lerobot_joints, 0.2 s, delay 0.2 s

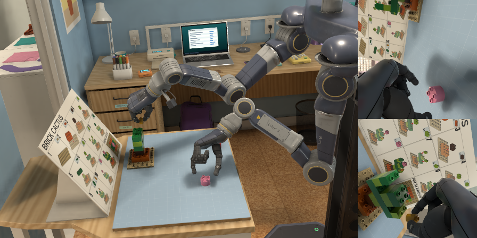R joints -16 62 -19 56 -14 -85 2, 674 -44 987, 11 -46 -88, 96 28 -2, 5, tips 15 30 124, 16 55 126, 6 45 63, -10 43 56, -22 42 51. L joints -27 8 1 114 -37 -84 -11, 462 173 891, 16 59 -79, -96 27 0, 36, tips 15 -11 125, 15 -81 125, 6 -44 74, -10 -40 66, -21 -39 59. Torso joints 570. Base. Camera 518 1197 1606, 1 -89 -45, -100 3 -8
{"right_j1.pos": -16.4, "right_j2.pos": 62.0, "right_j3.pos": -18.8, "right_j4.pos": 56.3, "right_j5.pos": -14.3, "right_j6.pos": -84.7, "right_j7.pos": 1.6, "right_grip.pos": 5, "right_thumb_x.pos": 15.2, "right_thumb_y.pos": 30.2, "right_thumb_z.pos": 124.3, "right_index_x.pos": 16.1, "right_index_y.pos": 55.5, "right_index_z.pos": 125.5, "right_middle_x.pos": 6.3, "right_middle_y.pos": 45.1, "right_middle_z.pos": 62.8, "right_ring_x.pos": -10.0, "right_ring_y.pos": 43.2, "right_ring_z.pos": 55.6, "right_little_x.pos": -21.9, "right_little_y.pos": 42.0, "right_little_z.pos": 51.0, "left_j1.pos": -27.1, "left_j2.pos": 7.9, "left_j3.pos": 0.7, "left_j4.pos": 113.6, "left_j5.pos": -36.9, "left_j6.pos": -84.5, "left_j7.pos": -11.4, "left_grip.pos": 38, "left_thumb_x.pos": 15.0, "left_thumb_y.pos": -11.3, "left_thumb_z.pos": 124.7, "left_index_x.pos": 15.0, "left_index_y.pos": -81.5, "left_index_z.pos": 125.4, "left_middle_x.pos": 6.3, "left_middle_y.pos": -43.7, "left_middle_z.pos": 74.0, "left_ring_x.pos": -9.8, "left_ring_y.pos": -40.5, "left_ring_z.pos": 66.1, "left_little_x.pos": -21.4, "left_little_y.pos": -38.9, "left_little_z.pos": 59.3, "t1.pos": 570.0, "forward.pos": 0.0, "left.pos": 0.0, "turn_left.pos": 0.0}

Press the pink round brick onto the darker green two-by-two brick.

{"right_j1.pos": -17.1, "right_j2.pos": 62.1, "right_j3.pos": -19.0, "right_j4.pos": 53.2, "right_j5.pos": -15.3, "right_j6.pos": -82.2, "right_j7.pos": 4.2, "right_grip.pos": 0, "right_thumb_x.pos": 16.0, "right_thumb_y.pos": 42.3, "right_thumb_z.pos": 121.2, "right_index_x.pos": 17.5, "right_index_y.pos": 44.1, "right_index_z.pos": 121.3, "right_middle_x.pos": 6.3, "right_middle_y.pos": 45.0, "right_middle_z.pos": 62.6, "right_ring_x.pos": -10.2, "right_ring_y.pos": 43.4, "right_ring_z.pos": 55.3, "right_little_x.pos": -21.3, "right_little_y.pos": 41.4, "right_little_z.pos": 51.0, "left_j1.pos": -27.0, "left_j2.pos": 8.0, "left_j3.pos": 0.8, "left_j4.pos": 113.7, "left_j5.pos": -36.8, "left_j6.pos": -84.6, "left_j7.pos": -11.4, "left_grip.pos": 38, "left_thumb_x.pos": 15.5, "left_thumb_y.pos": -11.4, "left_thumb_z.pos": 124.7, "left_index_x.pos": 14.9, "left_index_y.pos": -81.7, "left_index_z.pos": 125.4, "left_middle_x.pos": 6.3, "left_middle_y.pos": -43.7, "left_middle_z.pos": 73.2, "left_ring_x.pos": -9.8, "left_ring_y.pos": -40.6, "left_ring_z.pos": 66.2, "left_little_x.pos": -21.2, "left_little_y.pos": -39.1, "left_little_z.pos": 59.0, "t1.pos": 569.9, "forward.pos": 0.1, "left.pos": 0.0, "turn_left.pos": 0.0}
